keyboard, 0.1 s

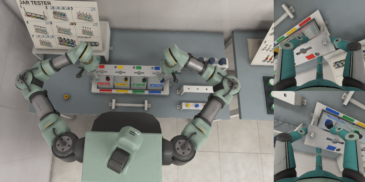R 171 1066 373, 1 100 0, -98 1 20, 70, tips 0 -43 146, 36 19 146, -40 20 146. L -240 1066 389, 0 100 0, -100 0 3, 69, tips 0 42 146, 37 -20 146, -38 -20 146. Base. Camera 1283, 0 97 24, 100 0 0

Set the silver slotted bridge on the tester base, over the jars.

R> x14 thumb 0 -7 1 index 8 3 2 middle -10 6 2 L> x13 thumb 0 6 1 index 10 -3 2 middle -10 -3 2
